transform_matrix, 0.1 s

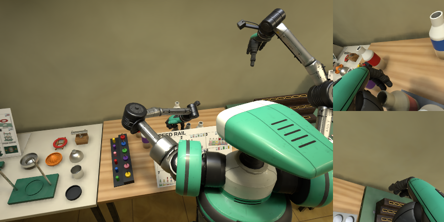R 497 -58 606, 0 0 -100, 100 -9 0, 96, tips 15 -12 123, 21 106 124, 4 106 125, -13 107 122, -28 104 102. L 469 267 145, 0 -1 -100, -43 -90 1, 58, tips 14 -9 125, 24 -82 125, 6 -83 125, -10 -43 56, -22 -41 51. Base. Camera -404 235 1049, 75 7 -66, 10 -100 0
right matrix: 0.087 0.996 -0.005 0.497 0.996 -0.087 -0.002 -0.058 -0.002 -0.004 -1.000 0.606; gripper: 0.096; thumb: 0.015 -0.012 0.123; index: 0.021 0.106 0.124; middle: 0.004 0.106 0.125; ring: -0.013 0.107 0.122; little: -0.028 0.104 0.102
left matrix: 0.904 -0.429 -0.002 0.469 -0.429 -0.903 -0.008 0.267 0.002 0.008 -1.000 0.145; gripper: 0.058; thumb: 0.014 -0.009 0.125; index: 0.024 -0.082 0.125; middle: 0.006 -0.083 0.125; ring: -0.010 -0.043 0.056; little: -0.022 -0.041 0.051
base: 0.000 0.000 0.000

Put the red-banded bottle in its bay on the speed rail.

right matrix: 0.087 0.996 -0.004 0.496 0.996 -0.087 -0.002 -0.058 -0.002 -0.004 -1.000 0.606
left matrix: 0.904 -0.427 -0.004 0.469 -0.427 -0.904 -0.009 0.267 0.000 0.009 -1.000 0.190; gripper: 0.067; thumb: 0.015 -0.006 0.125; index: 0.024 -0.087 0.125; middle: 0.006 -0.088 0.125; ring: -0.010 -0.041 0.061; little: -0.021 -0.040 0.056
